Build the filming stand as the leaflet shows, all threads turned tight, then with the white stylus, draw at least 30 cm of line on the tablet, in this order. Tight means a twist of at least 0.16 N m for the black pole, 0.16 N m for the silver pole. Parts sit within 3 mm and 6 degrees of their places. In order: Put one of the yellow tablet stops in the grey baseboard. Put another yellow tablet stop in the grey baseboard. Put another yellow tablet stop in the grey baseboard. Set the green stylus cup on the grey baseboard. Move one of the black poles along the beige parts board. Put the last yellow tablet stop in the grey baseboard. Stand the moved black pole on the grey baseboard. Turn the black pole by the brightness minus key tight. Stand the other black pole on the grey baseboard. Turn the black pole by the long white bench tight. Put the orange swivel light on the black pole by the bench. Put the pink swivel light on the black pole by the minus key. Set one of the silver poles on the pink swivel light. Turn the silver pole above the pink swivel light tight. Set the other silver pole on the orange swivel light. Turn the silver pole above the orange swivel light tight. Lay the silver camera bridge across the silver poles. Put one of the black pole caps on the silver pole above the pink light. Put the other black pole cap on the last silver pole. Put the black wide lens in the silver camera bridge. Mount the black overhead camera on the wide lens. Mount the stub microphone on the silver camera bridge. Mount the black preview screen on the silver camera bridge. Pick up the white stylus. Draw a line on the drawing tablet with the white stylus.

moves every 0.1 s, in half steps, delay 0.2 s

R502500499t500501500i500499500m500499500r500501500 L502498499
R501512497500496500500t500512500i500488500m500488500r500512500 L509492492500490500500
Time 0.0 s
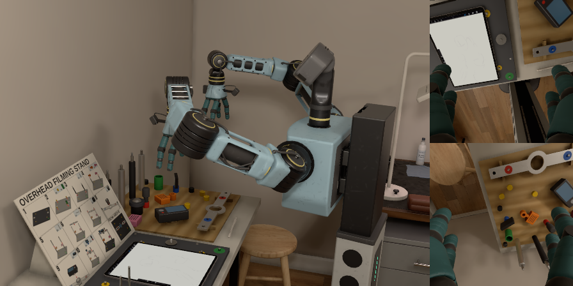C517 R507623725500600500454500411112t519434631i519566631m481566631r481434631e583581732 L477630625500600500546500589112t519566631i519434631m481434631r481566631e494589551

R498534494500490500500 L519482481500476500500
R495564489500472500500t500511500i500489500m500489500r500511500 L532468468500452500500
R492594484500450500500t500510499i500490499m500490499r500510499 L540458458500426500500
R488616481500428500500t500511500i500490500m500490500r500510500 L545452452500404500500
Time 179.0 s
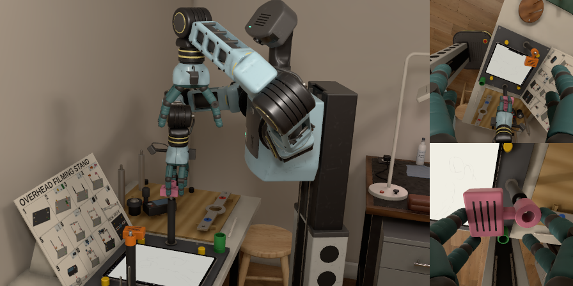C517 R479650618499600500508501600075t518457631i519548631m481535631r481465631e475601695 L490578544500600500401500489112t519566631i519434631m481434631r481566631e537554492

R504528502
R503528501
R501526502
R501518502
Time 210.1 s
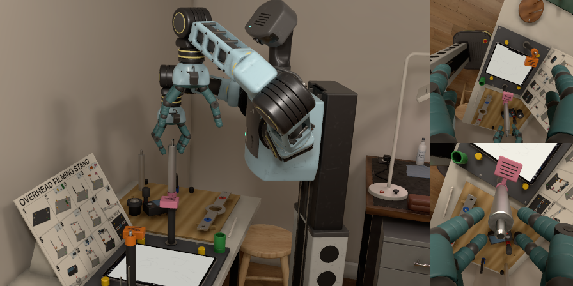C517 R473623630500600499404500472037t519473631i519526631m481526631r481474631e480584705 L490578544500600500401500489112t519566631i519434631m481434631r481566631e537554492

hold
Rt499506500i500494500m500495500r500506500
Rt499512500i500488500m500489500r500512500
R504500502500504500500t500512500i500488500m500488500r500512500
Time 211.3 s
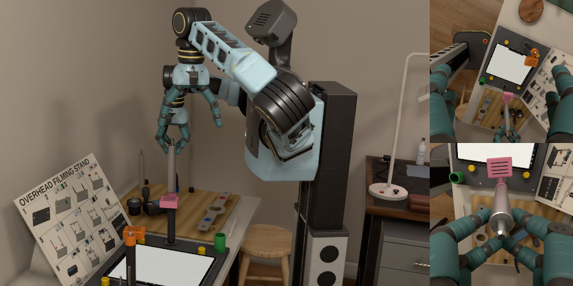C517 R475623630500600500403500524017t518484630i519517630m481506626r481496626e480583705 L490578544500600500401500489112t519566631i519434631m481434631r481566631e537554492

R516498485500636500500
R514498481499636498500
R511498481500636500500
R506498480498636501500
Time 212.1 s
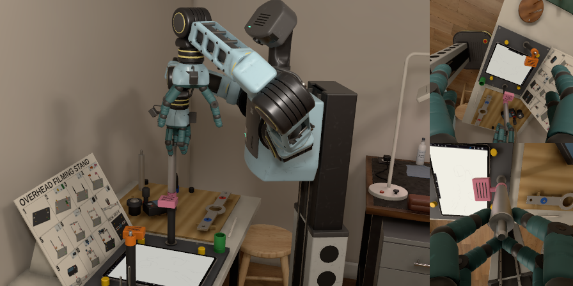C517 R479623624500600500531500595017t518484630i519517630m481505626r481496626e478576701 L490578544500600500401500489112t519566631i519434631m481434631r481566631e537554492

R487498487500636500500
R484498489498636501500
R482498495499636503500
R482498497499636503500e506480501
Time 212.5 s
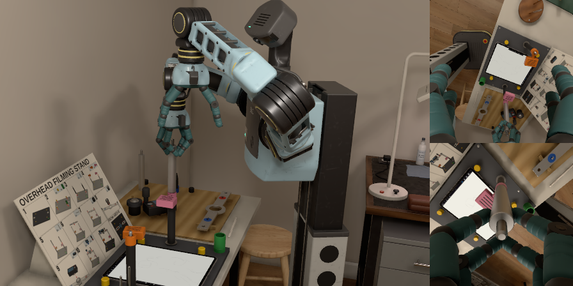C517 R477623622500600500586499551017t518484630i519517630m481505626r481496626e478572698 L490578544500600500401500489112t519566631i519434631m481434631r481566631e537554492

R482498502500636500500e508480505
R483498506500634500500e509480506
R485498510500628500500
R491498508500590500500
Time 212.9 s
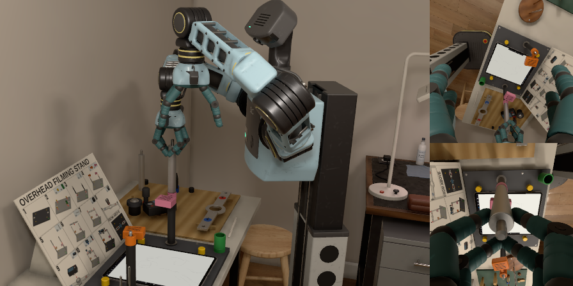C517 R473623622500600500593500462017t518484630i519517630m481505626r481496626e478569698 L490578544500600500401500489112t519566631i519434631m481434631r481566631e537554492

R495498503500548500500
hold
hold
R502498499
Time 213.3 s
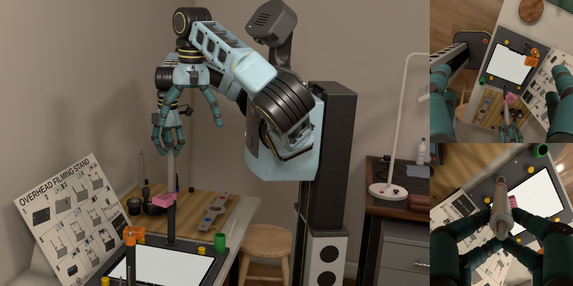C517 R471623623500600500564500423017t517484630i519517630m481505626r481496626e480567699 L490578544500600500401500489112t519566631i519434631m481434631r481566631e537554492

Rt501521490i500467481m500479486r500521486
R502496499t500507497i500488495m500492496r500508496
Rt500499500i500501500m500501500r500499500
R502494499t500497500i500503500m500503500r500497500
R502490499t500496500i500505500m500505500r500495500
R503474501t501483500i500518500m500521503r500478503
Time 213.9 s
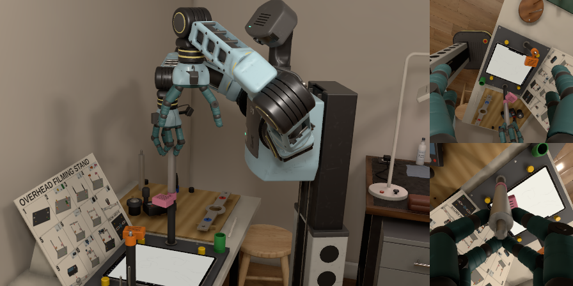C517 R471623623500600500563500422021t517481630i519518631m481507627r481494626e480567699 L490578544500600500401500489112t519566631i519434631m481434631r481566631e537554492

R503454501501494502500t501469500i500527500m500534505r500465505
R501420502499476503500t501477501i500523500m500532504r500467504
R501394502499454503500t501488501m500522502r500477502
R503372501497426502500t500499500i500506500m500511500
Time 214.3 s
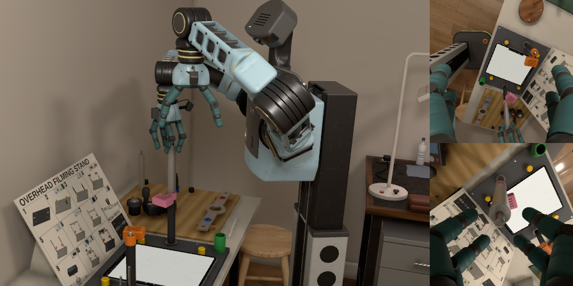C517 R471618622500600500565500424061t518459631i519537631m481529631r481471630e480566698 L490578544500600500401500489112t519566631i519434631m481434631r481566631e537554492

R502362499497404502500
R501360497494388502500m500503500r500497500e507466477
R500364496496384500500e519446474
R499382491496394500500e530432473
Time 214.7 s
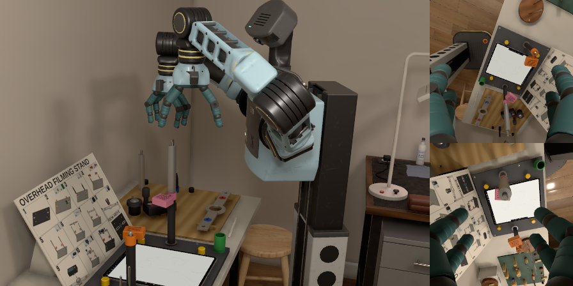C517 R470596622499600498591500459075t518454631i519546631m481545631r481455631e482561697 L490578544500600500401500489112t519566631i519434631m481434631r481566631e537554492

R497406488496410500500e527440471
R493450481496428500500e508470471
R490498478497438499500
R487552475497428499500
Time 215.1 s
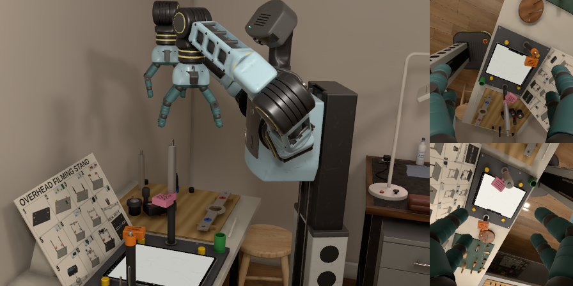C517 R470576620501600495598500519076t518454631i519546631m481546631r481454631e485551693 L490578544500600500401500489112t519566631i519434631m481434631r481566631e537554493

R488592477496410498500
R489618479495392496500
R491630482495384496500
R493634485495380496500e463578490
